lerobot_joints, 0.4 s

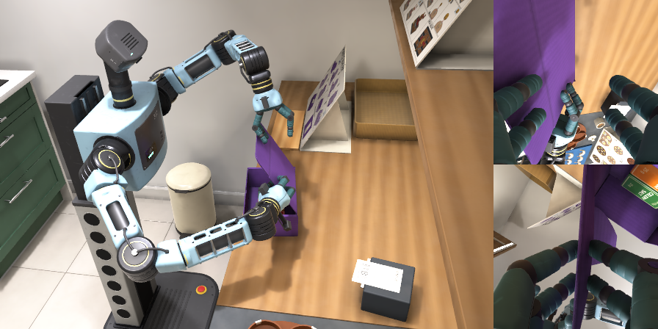R joints 50 49 -50 91 -43 55 -18, 529 -80 1022, 11 98 -19, -83 -1 -56, 2, tips 18 -1 129, 19 17 129, -19 17 127, -19 -3 130. L joints 119 25 -92 90 -75 81 72, 506 12 1136, 30 -23 -93, 95 12 28, 60, tips 18 38 131, 19 -38 131, -19 -38 131, -19 38 131. Torso joints 663. Base. Camera 673 -1122 1838, -19 80 -58, 98 19 -6
{"right_j1.pos": 49.9, "right_j2.pos": 49.3, "right_j3.pos": -50.3, "right_j4.pos": 91.0, "right_j5.pos": -43.5, "right_j6.pos": 54.8, "right_j7.pos": -18.3, "right_grip.pos": 2, "right_thumb_x.pos": 18.5, "right_thumb_y.pos": -0.8, "right_thumb_z.pos": 129.0, "right_index_x.pos": 18.6, "right_index_y.pos": 17.3, "right_index_z.pos": 129.0, "right_middle_x.pos": -18.6, "right_middle_y.pos": 16.7, "right_middle_z.pos": 126.7, "right_ring_x.pos": -18.6, "right_ring_y.pos": -2.5, "right_ring_z.pos": 129.7, "left_j1.pos": 118.6, "left_j2.pos": 25.0, "left_j3.pos": -91.8, "left_j4.pos": 90.1, "left_j5.pos": -74.9, "left_j6.pos": 80.8, "left_j7.pos": 72.1, "left_grip.pos": 54, "left_thumb_x.pos": 18.4, "left_thumb_y.pos": 37.9, "left_thumb_z.pos": 131.1, "left_index_x.pos": 18.6, "left_index_y.pos": -38.0, "left_index_z.pos": 130.8, "left_middle_x.pos": -18.6, "left_middle_y.pos": -37.8, "left_middle_z.pos": 131.1, "left_ring_x.pos": -18.6, "left_ring_y.pos": 38.1, "left_ring_z.pos": 131.0, "t1.pos": 662.8, "forward.pos": 0.0, "left.pos": 0.0, "turn_left.pos": 0.0}

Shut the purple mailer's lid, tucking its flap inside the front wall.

{"right_j1.pos": 49.8, "right_j2.pos": 49.2, "right_j3.pos": -50.5, "right_j4.pos": 90.9, "right_j5.pos": -43.8, "right_j6.pos": 54.7, "right_j7.pos": -18.6, "right_grip.pos": 0, "right_thumb_x.pos": 18.2, "right_thumb_y.pos": 14.6, "right_thumb_z.pos": 119.8, "right_index_x.pos": 18.6, "right_index_y.pos": -10.5, "right_index_z.pos": 114.2, "right_middle_x.pos": -18.6, "right_middle_y.pos": -6.6, "right_middle_z.pos": 113.2, "right_ring_x.pos": -18.6, "right_ring_y.pos": 17.6, "right_ring_z.pos": 117.4, "left_j1.pos": 119.1, "left_j2.pos": 14.2, "left_j3.pos": -95.0, "left_j4.pos": 86.7, "left_j5.pos": -72.4, "left_j6.pos": 88.9, "left_j7.pos": 79.1, "left_grip.pos": 53, "left_thumb_x.pos": 18.4, "left_thumb_y.pos": 38.1, "left_thumb_z.pos": 131.2, "left_index_x.pos": 18.6, "left_index_y.pos": -38.1, "left_index_z.pos": 130.6, "left_middle_x.pos": -18.6, "left_middle_y.pos": -37.5, "left_middle_z.pos": 131.1, "left_ring_x.pos": -18.6, "left_ring_y.pos": 38.0, "left_ring_z.pos": 131.1, "t1.pos": 662.6, "forward.pos": 0.1, "left.pos": -0.1, "turn_left.pos": 0.0}
